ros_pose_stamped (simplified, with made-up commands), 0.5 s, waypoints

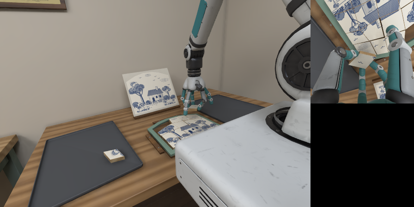R 517 -129 72, -1 -1 -100, 99 13 -1, 41, tips 0 -29 147, 90 -29 145, 17 23 147, -17 23 146, -90 -29 145. Base. Camera -8 317 341, 86 -38 -34, -43 -90 -9
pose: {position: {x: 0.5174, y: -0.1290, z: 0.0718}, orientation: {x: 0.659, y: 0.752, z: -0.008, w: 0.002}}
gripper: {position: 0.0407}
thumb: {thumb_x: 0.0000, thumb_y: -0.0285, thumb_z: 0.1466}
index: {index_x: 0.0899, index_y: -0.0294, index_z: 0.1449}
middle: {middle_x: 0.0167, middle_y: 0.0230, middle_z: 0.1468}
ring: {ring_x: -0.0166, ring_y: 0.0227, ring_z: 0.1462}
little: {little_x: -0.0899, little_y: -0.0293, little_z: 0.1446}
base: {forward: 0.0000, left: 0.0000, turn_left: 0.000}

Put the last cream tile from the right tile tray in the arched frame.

pose: {position: {x: 0.5242, y: -0.0376, z: 0.0715}, orientation: {x: 0.418, y: 0.908, z: -0.013, w: 0.000}}
gripper: {position: 0.0263}
thumb: {thumb_x: 0.0000, thumb_y: -0.0221, thumb_z: 0.1443}
index: {index_x: 0.0900, index_y: -0.0292, index_z: 0.1450}
middle: {middle_x: 0.0128, middle_y: 0.0175, middle_z: 0.1445}
ring: {ring_x: -0.0131, ring_y: 0.0182, ring_z: 0.1444}
little: {little_x: -0.0902, little_y: -0.0294, little_z: 0.1446}
base: {forward: -0.0001, left: -0.0002, turn_left: 0.000}
